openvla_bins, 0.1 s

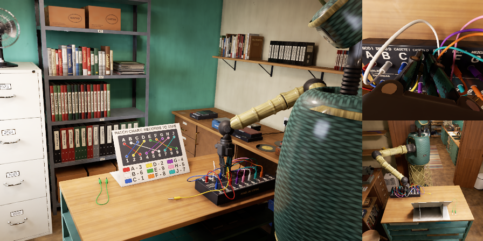R 239 271 1613, -1 100 10, 96 -2 28, 12. Camera 1575, 5 -96 -26

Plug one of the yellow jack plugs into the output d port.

128 128 128 128 128 128 54
